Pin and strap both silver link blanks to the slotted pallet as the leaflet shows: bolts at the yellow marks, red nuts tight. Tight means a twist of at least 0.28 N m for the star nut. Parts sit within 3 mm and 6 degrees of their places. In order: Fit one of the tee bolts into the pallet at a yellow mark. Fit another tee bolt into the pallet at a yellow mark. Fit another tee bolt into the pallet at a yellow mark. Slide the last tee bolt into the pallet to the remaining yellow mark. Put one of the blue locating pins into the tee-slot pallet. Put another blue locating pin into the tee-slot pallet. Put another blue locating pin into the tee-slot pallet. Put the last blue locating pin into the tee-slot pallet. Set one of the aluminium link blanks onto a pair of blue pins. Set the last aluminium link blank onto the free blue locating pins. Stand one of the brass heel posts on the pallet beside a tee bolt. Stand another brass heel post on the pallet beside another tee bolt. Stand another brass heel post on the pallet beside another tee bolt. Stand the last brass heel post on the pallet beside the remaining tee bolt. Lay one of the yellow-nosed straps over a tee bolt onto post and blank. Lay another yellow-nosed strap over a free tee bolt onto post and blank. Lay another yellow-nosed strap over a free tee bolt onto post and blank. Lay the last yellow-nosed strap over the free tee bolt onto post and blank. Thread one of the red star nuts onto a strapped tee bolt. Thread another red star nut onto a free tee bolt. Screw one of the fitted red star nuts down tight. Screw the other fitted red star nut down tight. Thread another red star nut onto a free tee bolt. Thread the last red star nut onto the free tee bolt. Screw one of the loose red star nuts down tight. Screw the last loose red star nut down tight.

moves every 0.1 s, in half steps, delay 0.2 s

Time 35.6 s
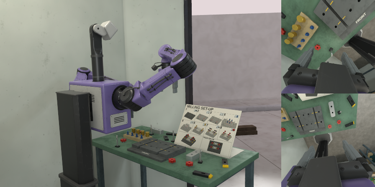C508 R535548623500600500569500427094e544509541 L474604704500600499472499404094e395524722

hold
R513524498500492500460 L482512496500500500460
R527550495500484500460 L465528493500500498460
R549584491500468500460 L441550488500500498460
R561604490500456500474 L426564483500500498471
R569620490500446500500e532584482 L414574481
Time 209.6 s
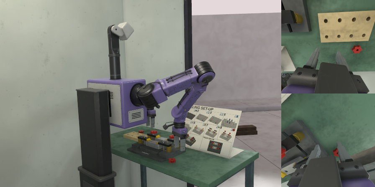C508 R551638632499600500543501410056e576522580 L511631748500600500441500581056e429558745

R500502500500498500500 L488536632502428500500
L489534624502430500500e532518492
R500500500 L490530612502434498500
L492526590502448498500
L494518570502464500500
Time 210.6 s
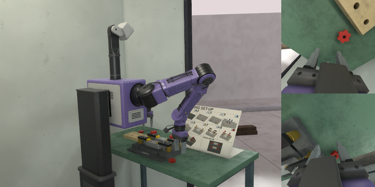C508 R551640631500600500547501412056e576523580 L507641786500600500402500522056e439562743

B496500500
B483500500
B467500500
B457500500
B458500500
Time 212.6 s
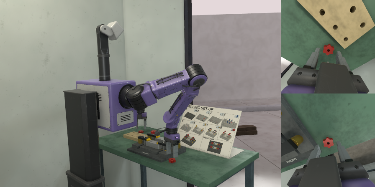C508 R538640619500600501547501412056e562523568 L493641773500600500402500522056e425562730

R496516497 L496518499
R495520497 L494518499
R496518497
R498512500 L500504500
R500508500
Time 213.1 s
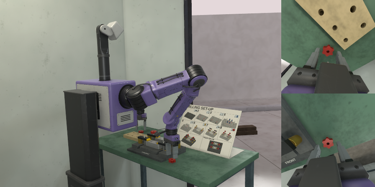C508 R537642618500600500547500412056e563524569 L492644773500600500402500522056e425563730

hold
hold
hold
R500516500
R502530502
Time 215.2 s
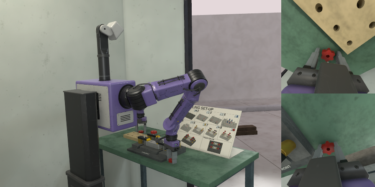C508 R538650619500600500547500412038e564529574 L493650773500600500402500522044e428566728

R500480502500484500500e498488487 L500500500500500500490
R500476502500472500500e496484489 L500500500500500500490
R499474504500456500500e496480491 L500500500500500500490
R499472506500442500500e492476498 L500498498
R498470508500428500500e492474500 L499488496500496500500
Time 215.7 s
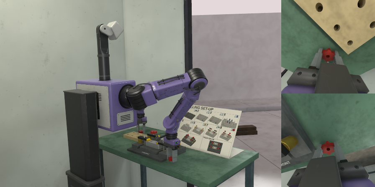C508 R538647619500600500558501418038e564527572 L493650773500600500402500522038e429566728

R498468512500418500500e491474502 L500474492500492500500
R495468513500410500500e491476502 L500462478500478500500
R495468515500408500500e491480502 L502456462500464500500
R494468517500406500500e494482501 L503458444500446500500
R494468519500406500500e494484501 L503462433500430500500
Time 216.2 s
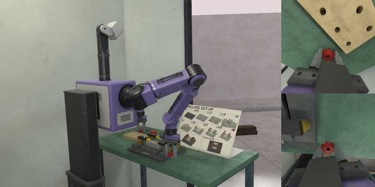C508 R537641621499600500592501462038e562522572 L493646771500600501401500512038e425563730

R494470519500406500500e496486501 L503468425498418500500
R494472521500408500500e496490501 L503474423498410500500e474478507
R493472523500408500500e498492502 L504476421498408500500e478480506
R495474524502408500500e498496502 L504478421498406500500e485480505
R495474525502408500500e500496502 L506478420498406500500e489478506
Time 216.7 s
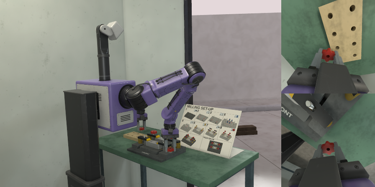C508 R536634625499600500597501526038e561519572 L494639756500600501409500459038e418558732

R495474525502408500500e500500502 L504478419498406502500e493476503
R492474527500408498500e501502504 L506478420498406502500e497478504
R492476527500406498500 L504478421500406502500e502476502
R492478527500406500500 L506478422500406500500e500474502
R492478527500406500500 L504478421500406500500e506476501
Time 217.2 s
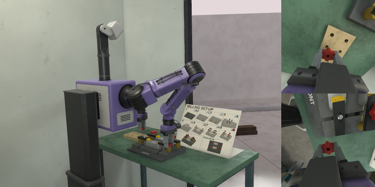C508 R534629630500600500561500579038e561519573 L495635740500600500453500412038e416553733

R492478529502408500500 L504478421500408500500e504476501
R492478529502408500500 L506476422500408500500e510478500
R492478529502408500500 L504478421498408500500
R492478529500406500500 L506476422498406500500
R492480529500406500500 L504478421498406500500
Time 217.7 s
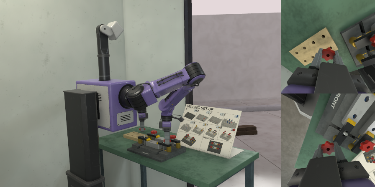C508 R533625636500600500501500600038e562521574 L496630725500600501516501401038e417548733

R492480531500406500500e503510513 L506478422500406500500e526472495
R492482531502408500500e503514513 L504478421500406500500e528474493
R492482531502408500500e503516515 L504478421500406500500e528474491
R492484531502408500500e503516515 L504478421500406500500e533468490
R492486529500406500500e505518517 L506478422500406500500e537466487
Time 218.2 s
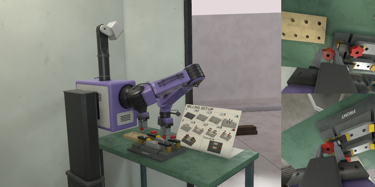C508 R531621642500600500439500580038e562522577 L497626709500600501573500432038e422542732

R492490529500406500500e505520517 L506478422500406500500e540464486
R492492529502408500500e505520517 L506478422498408500500e542462482
R492498527502410500500e505522517 L503482425498414500500e540464482
R493502523502414500500e505524517 L504488429500422500500e540468482
R494508519500422500500e505526515 L502496439500436500500
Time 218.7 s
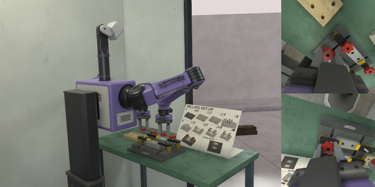C508 R529619648499600500404499527038e563526581 L499622693500600500599500489038e430535729

R495512515500434500500 L502506449500450500500
R496516509500450500500 L501516465500470500500
R498516508502464500500 L502522480500484500500
R499520504502478500500 L500520490
R499520504
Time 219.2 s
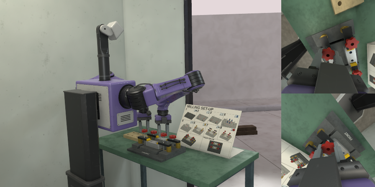C508 R529621651500600500402499482038e564531584 L499623683500600500597500522038e437532726

R498518500500496500500
hold
R500504500
hold
R500500500 L500500500
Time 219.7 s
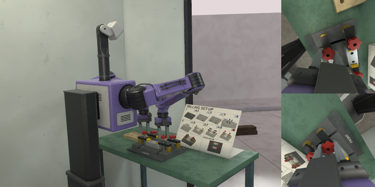C508 R529624652499600500403500477038e564532585 L499625683500600500597500523038e438533726

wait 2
R500502500 L500498498
R500504502
R500510502 L501500496
R498512502500498500500 L500506498
R498516500 L500512498
R500516500 L500516500
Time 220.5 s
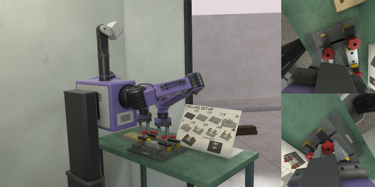C508 R528626652500600500403500477038e564533586 L499625682500600500597500523038e438533726

R500518500 L498518500
R500516500 L498516500
L498512500
L500506500
hold
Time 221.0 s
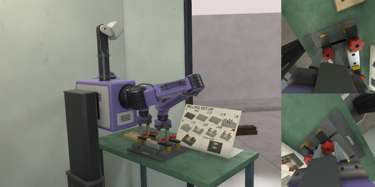C508 R528629652500600500403500476038e564534587 L499628682500600500597500523038e439534726

hold
R500506500500548502500e499498504 L500504500500548500500e495518503
R500506500500598502500 L500504500500596500500e490532510
R500506500500640502500e494480511 L500504500500638500500
R500506500500654502500 L500504500498652502500
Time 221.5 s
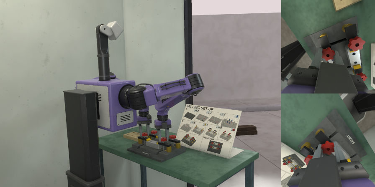C508 R528629652500600501400500495038e564534587 L499628682500600500600500504038e439536727

R500506498500656502500e489472516 L500504500498656502500e488534508
R500506498500656502500 L500504500500658502500
R500506498500658502500e486470518 L500504500500658500500e488534508
R500506500500658502500 L500504500500658500500
R498506500500658502500e484470519 L500504500498658500500e486538507
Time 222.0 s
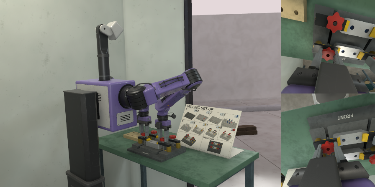C508 R529629652500600500448500585038e561527590 L499628682500600500552501415038e437542728

R498506500500658502500 L500504500498658500500
R498506500500658502500e477464524 L500504500498658500500e487536505
R498506500500658502500 L500504500498658500500e487536503
R498506500500658502500e472462529 L500504500500658500500
R498506500500658500500 L500504500500658500500
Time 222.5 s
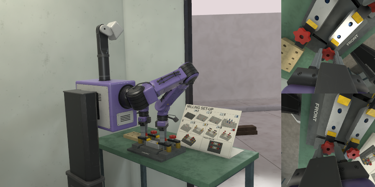C508 R528629652500600500552500585038e557519595 L499628683500600500448500415038e434548729

R498506500500658500500e463460533 L500504500498658500500e492528500
R498506500500656500500 L500504500498658502500e492528500
R500506500500656502500 L500504500498658502500
R500506500500658502500 L500504500498658502500e492528500
R500506500500658500500 L500504500498658500500
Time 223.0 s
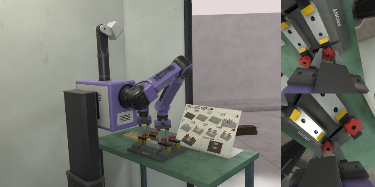C508 R528629652500600500600500494038e549510601 L499628683500600501400500507038e433554729

R498506500500658500500 L498504500498658500500e490532498
R500506500500658500500 L498504500500658502500
R500506500500658500500e434470544 L500504500500658502500e493530496
R500506500498658502500 L500504500500658502500
R500506500498650500500 L500504500500650502500e495526497
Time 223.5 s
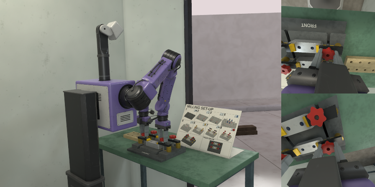C508 R528629652500600501540501408038e536502610 L499628683500600501460500592038e431558729

R500506500500610500500 L500504500500608502500
R500506500500562500518 L500504500500562502518
hold
hold
L500500500
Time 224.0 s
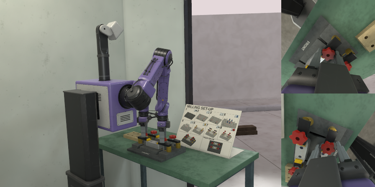C508 R528630652500600500472500404056e528500614 L499629682500600500528500596056e431562729

hold
hold
hold
hold
R502500498500452500500 L500502500500452500500e498498502
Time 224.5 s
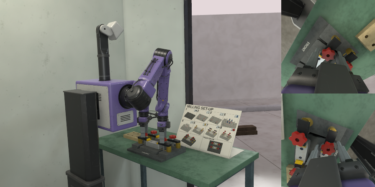C508 R528630652500600500472500404056e528499614 L499629682500600500529500596056e431561729

R500498498500404500500 L498502500500402500500
R500498498500362500500 L498502500500360500500e502486502
R500498498500348500500 L498502500500348500500
R500498500500344500500e572534455 L500502500500346500500e504482503
R500498500500344500500 L500500500502344500500
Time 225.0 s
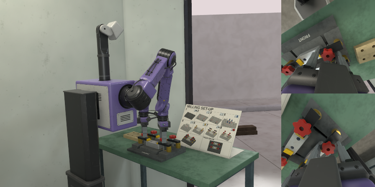C508 R528629652500600500532500405056e535502610 L499629683500600500468500595056e431560729

R500500500502346500500 L500500500502344500500e508476502
R502500500502346500500 L500500498502344500500e510476500
R500502500502346500500 L500500498500344500500e504482501
R502500500500344498500 L500500498500344500500
R500500500500344498500e546548466 L500500500500344500500e506476499
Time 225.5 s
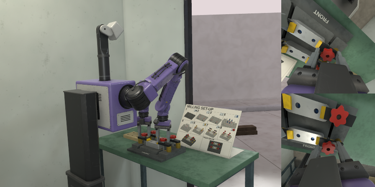C508 R528629652499600500599501485056e549510601 L499629682500600500401500515056e432555729

R500500500500344498500 L500500500500344500500
R500500500500346500500 L500500502500344500500e506478499
R500500500500346500500 L500498500500344500500
R500500500500346500500e528546473 L500500500500344500500e507478497
R500500500502344500500 L498500500500344500500
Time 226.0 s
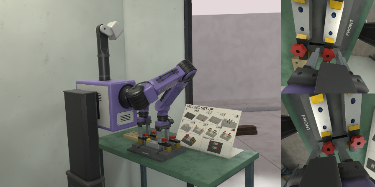C508 R528629652500600500559500581056e557519595 L499629682500600500441500419056e434549729

R500500500502344500500 L498500500500344500500e509478496
R500500500502344500500 L500498500500344500500
R500500500500344500500e518538481 L500500500500344500500e507474493
R500500500500344500500 L500500500500344500500e511472494
R500500500500344500500 L500500500500344500500e509476494
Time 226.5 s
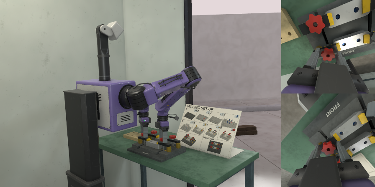C508 R528629652500600500456500590056e561527590 L499629682500600500544500410056e436544729

R500500500502344500500 L500500500500344500500
R500500500502344500500 L500500500500344500500e512470492
R500500500502352500500e509528486 L500498500500352500500
R500500500500394500500 L500498500500394500500
R500502500500440500460 L498500500500440500460
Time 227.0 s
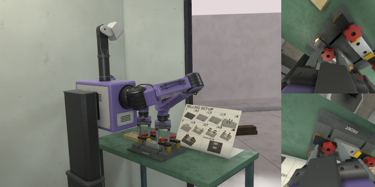C508 R528629652500600500400500493056e564534587 L499629683500600500600500507056e438538727

R500500500500480500460 L500500500500478500460
R500500500500496500460 L498500500500496500461
hold
R500500500500500500460
R500500500500500500490 L500500500
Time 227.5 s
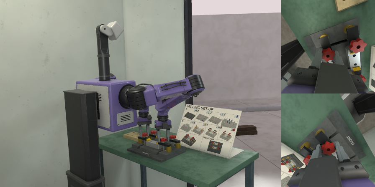C508 R528629652500600500403500477038e564535586 L499629682500600500597500523038e439536727

R500500500500500500490
R500500500500500500490
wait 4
R500500500500548500500 L500500500500548500500
R500500500500598500500e494482507 L500500500500596500500e493520507
R500500500500638500500 L500500500500638500500
R500500500498652500500e491472514 L500500500500652500500e486536509
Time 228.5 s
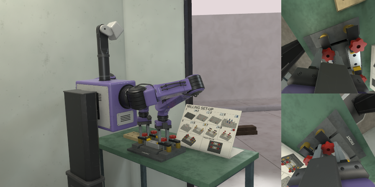C508 R528629652499600500401499487038e564534587 L499629682500600500599500512038e438537727

R500500500498654500500 L500500500500656500500
R500500500498656500500e488470518 L500500500500656500500e488536508
R498500500498656500500 L500500500500656502500
R498500500498656500500e486466520 L500500500500656502500e489532506
R498500500500656500500 L500500500500656502500
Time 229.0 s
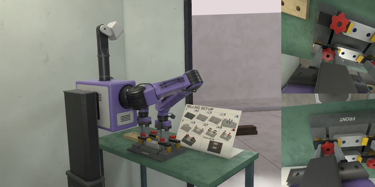C508 R528629652499600500440499580038e562528590 L499629682500600500560500420038e436544728

R500500500500656500500e482464521 L500500500498656500500e487532505
R498500500500656500500 L498500500498656500500e489528504
R500500500500656502500 L498500500500656500500e487534503
R500500500500656502500 L498500500500656500500
R500500500500656502500e467454532 L500500500500656500500e492526500
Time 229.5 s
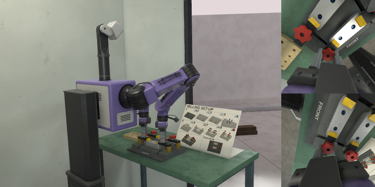C508 R528629652500600500543499590038e557520594 L499629682500600500457500410038e434549729

R498500500498656502500 L500500500500656500500
R498500500498656500500e459458532 L500500500500656500500e492528500
R498500500500656500500 L500500500500656500500
R498500500500656500500 L500500502500656500500e490530500
R500500500500656500500 L498500502500656500500
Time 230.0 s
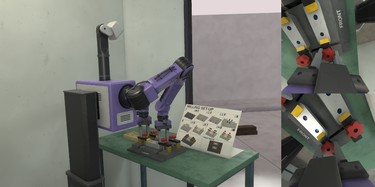C508 R528629652500600500600500504038e549511601 L499629682500600500400500497038e432555729

R500500500500656502500e441462539 L498500502500656500500e492526498
R500500500500656502500 L498500500500656500500
R500500500500656500500e437468538 L500500502500656500500e495526497
R498500500500656500500 L500500500500656500500
R500500502498648500500 L500500502500648500500e495524497
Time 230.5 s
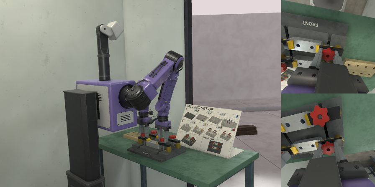C508 R528629652499600500549500413038e537503609 L499629682500600500451500587038e431559729

R500500502500608500500 L500500502500608500500
R500500502500560500518 L500500502500560500518
hold
hold
hold
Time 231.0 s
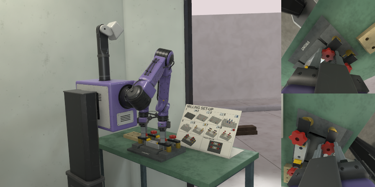C508 R528629652499600500472500404054e529500614 L499629683500600500528500596056e430562729

hold
hold
R500500498500450500500 L500500498500452500500e502496500
R500500498500402500500 L500500498500404500500
R500500498500362500500e562522466 L500500498502362500500e506482501
R500500500502348500500 L500500498502348500500
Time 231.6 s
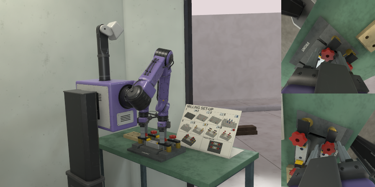C508 R528629652499600500482500402056e531500612 L499629683500600500518500598056e430562729

R502500500502346500500e570534457 L500500498502346500500e506480501
R500500500502344500500e568540457 L500500498500344498500
R500500500500346498500 L500500500500344500500
R500500500500346498500e560546457 L500498500500344500500e506476501
R500500500500346498500 L500500500500344500500
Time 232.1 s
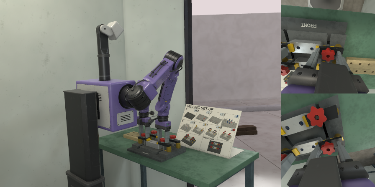C508 R528629652499600500577501436056e545507604 L499630682500600500424500565056e432557729

R500500500500344500500 L500500500500344500500e508476500
R502500500500344500500 L500500500500344500500e508474500
R502500500502344500500 L498500500500344500500e509480498
R500500500502346500500 L500498500500344500500
R500500500502346500500e530542471 L500498500500344500500e509476498
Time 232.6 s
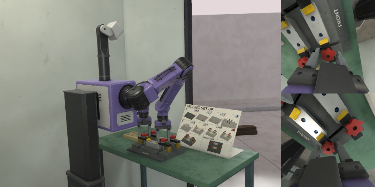C508 R528630652500600500592500539056e555517597 L499630682500600500408500462056e433552729

R500500500500346500500 L500500500500344500500
R500500500500344500500e523542478 L498500500500344502500e509478498
R500500500500344500500 L500500500500344500500
R498500500502344500500e521542478 L500500500500344500500e507476493
R500500500502344500500 L500500500500344500500
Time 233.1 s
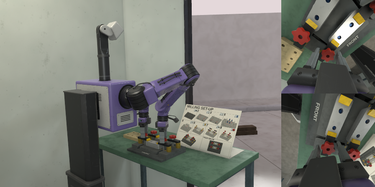C508 R528629652499600500509500600056e560525592 L499629682500600500491500400056e435546729

R500500500502344500500e517538479 L500498500500344500500e507474493
R500500500502344500500 L500498500500344500500
R500500500502344500500e512536482 L500500500500344500500e509474494
R500500500502344498500 L500500500500344500500
R500500500502352498500e509532486 L500500500500352500500e510474492
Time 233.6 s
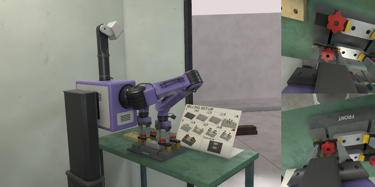C508 R529629652499600500416500554056e563532588 L499629682500600500584500446056e438540728

R500500500500394500500 L500498500500394500500
R500500500500440500460 L498500500500440500460
R500500500500480500460 L498500500500478500460
R500500500500496500460 L498500500500496500460
R500500500500500500490 L500500500
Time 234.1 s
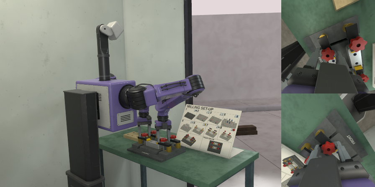C508 R529630652500600500403500477042e564536586 L499629682500600500597500523038e439536727

R500500500500500500490
R500500500500500500490 L500500500500500500500
hold
hold
hold
hold
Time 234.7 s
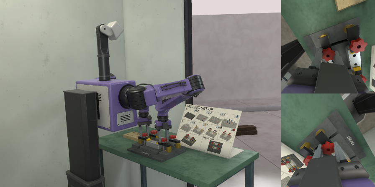C508 R528630652500600500403500477038e564536586 L499629682500600500597500523038e439536726

hold
R500500500500548500500 L500500500500548500500e495516505
R500500500500596500500e497486505 L500500500500598500500
R500500500500638500500 L500500500500638500500
R500500500500652500500 L500500500500652500500e488530508
R500500500500656500500 L500500500500654500500
R500500500500656500500e488468518 L500500500500656500500e487532503
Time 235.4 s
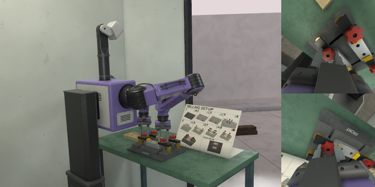C508 R528630652500600500407500537038e563533587 L499629682500600500593500463038e437540728

R500500500498656500500 L500500500500656500500
R500500500498656500500e486466520 L500500500500656500500e489534506
R500500500498656500500 L500500500500656500500
R500500500500656500500e482464521 L500500500500656500500e489532504
R500500500500656500500 L500500500500656500500
